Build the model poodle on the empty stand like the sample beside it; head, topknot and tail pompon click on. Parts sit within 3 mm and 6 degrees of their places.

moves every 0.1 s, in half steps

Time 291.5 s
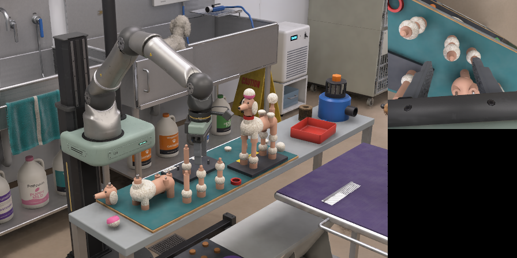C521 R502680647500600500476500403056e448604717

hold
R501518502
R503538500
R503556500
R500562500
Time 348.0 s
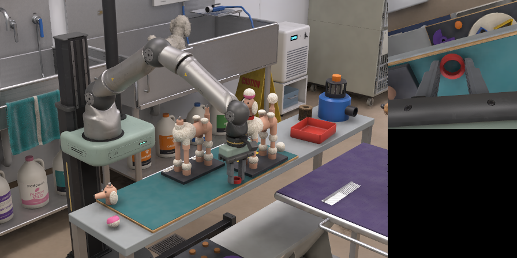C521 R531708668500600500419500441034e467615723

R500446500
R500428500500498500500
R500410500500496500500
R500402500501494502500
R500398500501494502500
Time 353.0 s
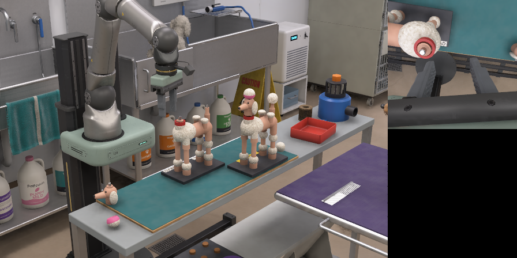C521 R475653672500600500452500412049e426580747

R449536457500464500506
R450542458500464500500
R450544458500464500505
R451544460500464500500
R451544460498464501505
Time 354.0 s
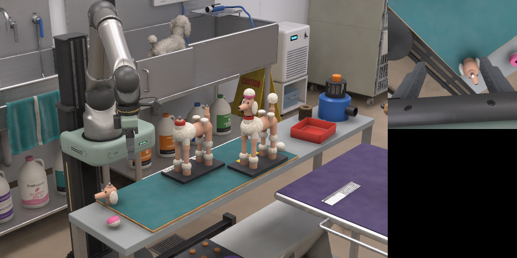C521 R448677649501600500520500402076e422585730

R450544458500464500505
R449546457498466501500
R449546457498472501500
R458536465500482500500
R471526474
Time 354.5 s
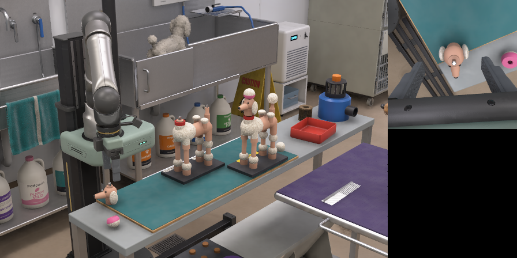C521 R435688638500600501544500410081e418592719

R487512487
R495504497
hold
hold
R501512502
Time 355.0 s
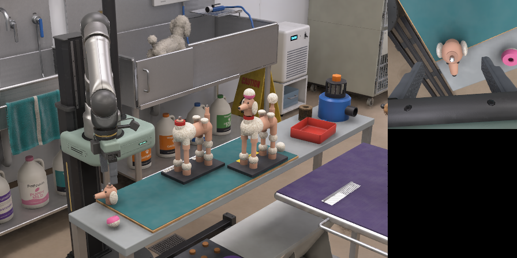C521 R434689637500600500544500410081e417593718

R501528502
R500548500
R500562500
R500562500e512518480
R500550500
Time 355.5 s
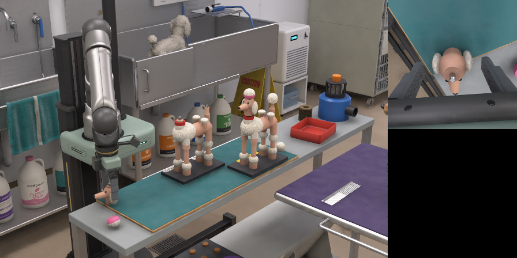C521 R434704637500600500544500410081e419596713

R500532500
R498520501
hold
hold
R500500500500498500464
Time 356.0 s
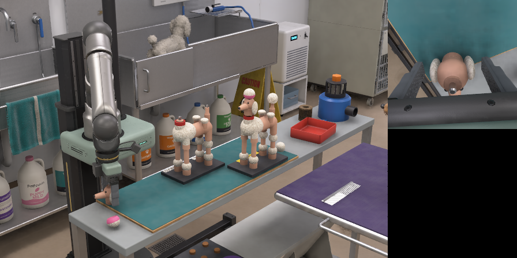C521 R434707637500600500544500410075e419598711

hold
hold
hold
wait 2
R501486502
R507472505
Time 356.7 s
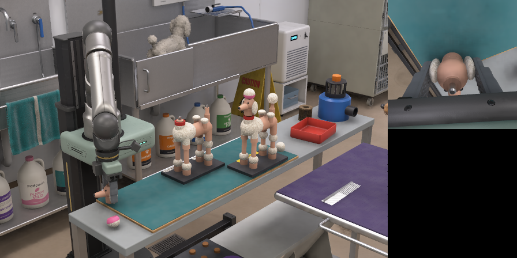C521 R434705638500600500544500410056e419598712

R520454515
R533442527500498500500
R545432538500492500500
R553430545500488500500
R558430548500488500500
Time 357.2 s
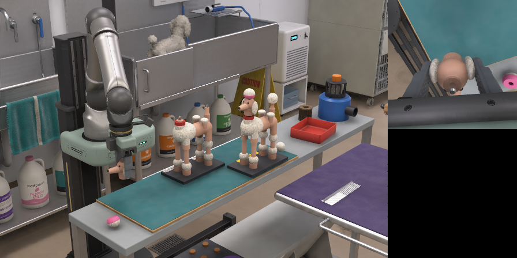C521 R445688647500600500550500413056e421590723

R558432548500488500500
R558432548500488500500
R559432550501488502500
R559432550503488500500
R561434548502486499500
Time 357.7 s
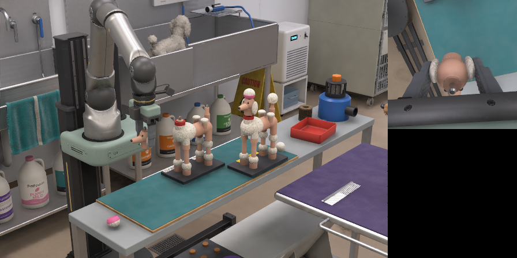C521 R462669661500600500560500420056e422583736

R559434550500486500500
R558432551500488500500
R559432550500488500500
R559436550500488500500
R563450552502490499500
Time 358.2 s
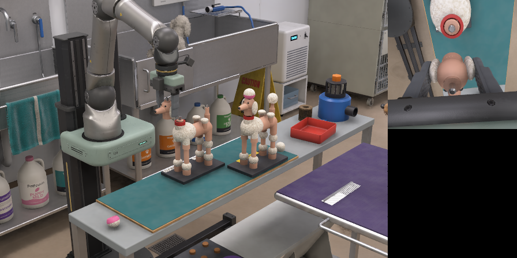C521 R479651675500600499569500428056e423580745

R561468548502492499500
R541498534
R518520516500498500500
R505518503
hold
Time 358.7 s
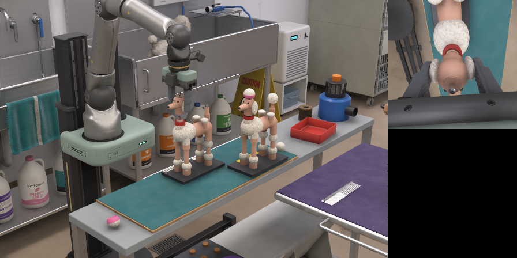C521 R486651681500600500571500430056e425580747

hold
hold
R498506501
R498510501
R500512500500502500500
R499514498
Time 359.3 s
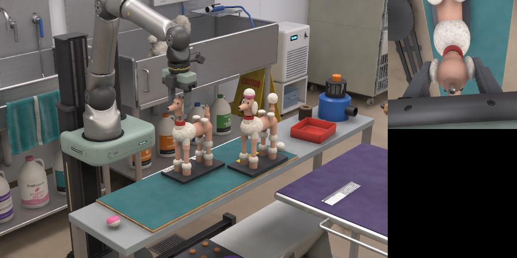C521 R486653681500600500571500430056e425580747

R500514500
R500512500
R500510500
R500510500
R500514500
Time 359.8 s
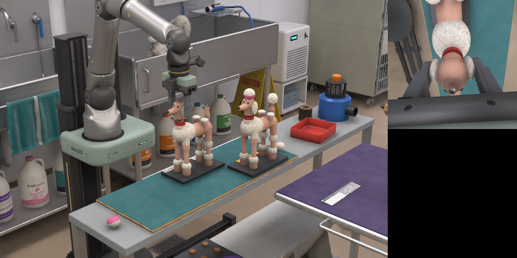C521 R486655681500600500571499429056e425580747

R502520499
R502524499
R502528499
R502534499
R502530499
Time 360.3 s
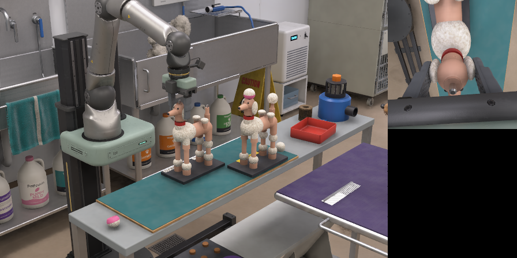C521 R486657681501600499571499429056e426580746

R502532499
hold
hold
R500520500
R500510500
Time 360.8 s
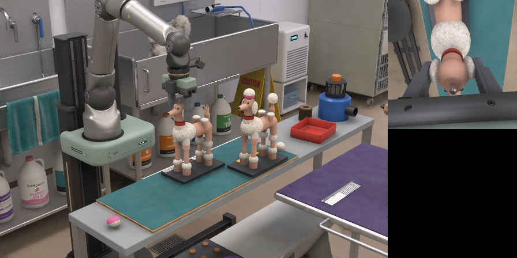C521 R486657681501600499571499429056e426580746

R500502500
R498496501
R500494503
hold
hold
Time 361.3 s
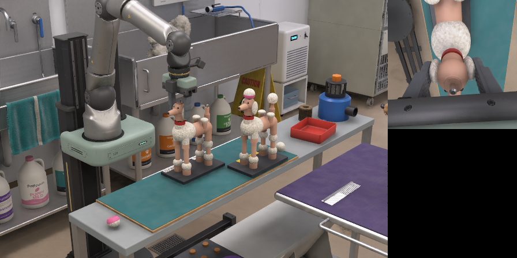C521 R486657681500600500571500429056e426580746

hold
R500502500
R502504499500500500516
R502504499
R500502500
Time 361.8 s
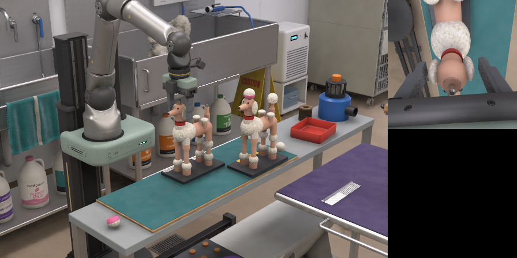C521 R486657681500600500571500429072e426580746

hold
hold
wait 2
R500484500
R500466500
R500450500
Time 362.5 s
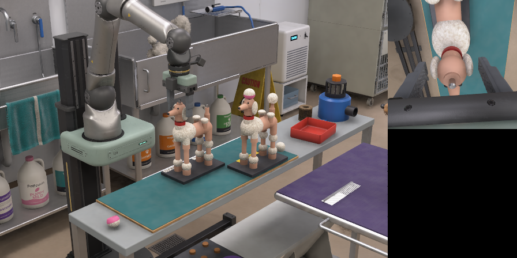C521 R486653681500600500571500429072e425580747

R496444495
R481450471500506500500
R466468443500514500500
R458498431500524500500
R458522433500532500500
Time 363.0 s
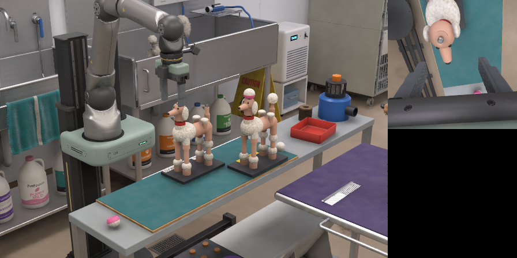C521 R480643671500600500563500422072e425581743

R462534438500536500500
R464536441500538500500
R464536441500538500500
R464536444500536500497
R464536444500536500497
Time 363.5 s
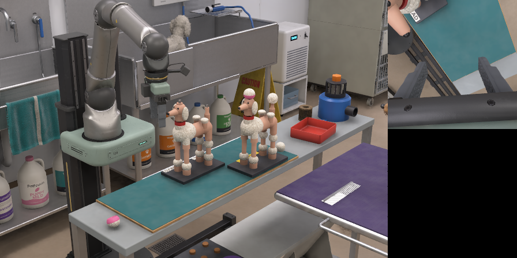C521 R470653654500600500532500405069e426585733

R466536443500538500500
R464538441500538500500
R466536443498536501497
R464534444498536501500
R464536444500536500497
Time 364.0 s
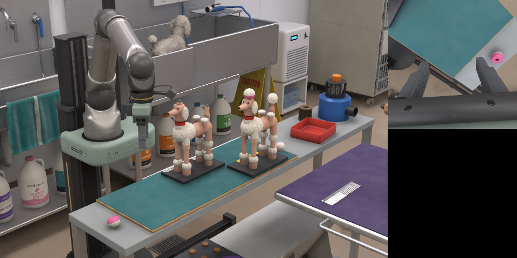C521 R460663638500600500496500400066e428592722

R466536443499536498500
R466536443499536498500
R466536443500538500500
R464538444500538500496
R465540446500536500500
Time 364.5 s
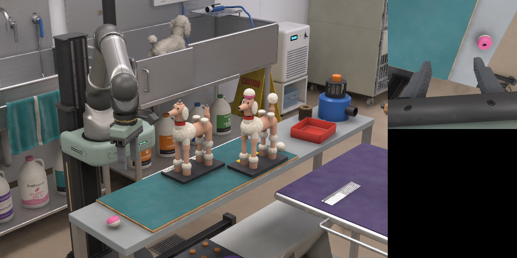C521 R450674622500600500461501408059e428602709

R467542447498536501500
R472550450498536501500
R473554455500536500495
R475568461500532500500
R480578467500526500500
